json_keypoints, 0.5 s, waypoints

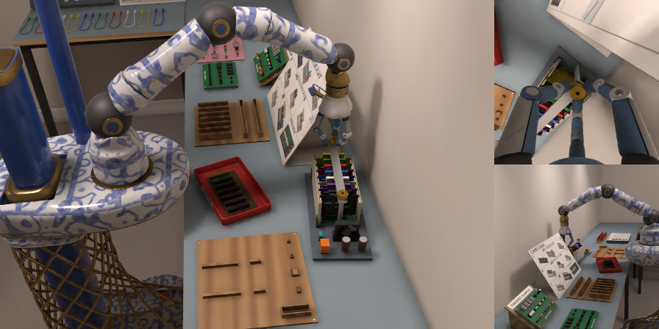R 637 91 143, 0 0 -100, 100 6 0, 24, tips 0 -20 146, 18 11 146, -17 11 146. Base. Camera 322 -1063 1003, 5 78 -63, 100 -9 -3
{"arm": {"points": [637.3, 90.7, 263.0, 615.3, 89.8, 142.9, 659.5, 92.6, 143.0], "thumb": [0.0, -19.5, 145.9], "index": [17.7, 10.8, 146.4], "middle": [-16.8, 11.3, 145.7]}, "base": [0.0, 0.0, 0.000]}

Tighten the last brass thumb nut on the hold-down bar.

{"arm": {"points": [637.4, 90.9, 262.9, 627.2, 70.8, 142.9, 646.9, 111.6, 143.0], "thumb": [0.0, -20.5, 145.9], "index": [17.9, 10.4, 145.3], "middle": [-17.2, 11.5, 145.2]}}
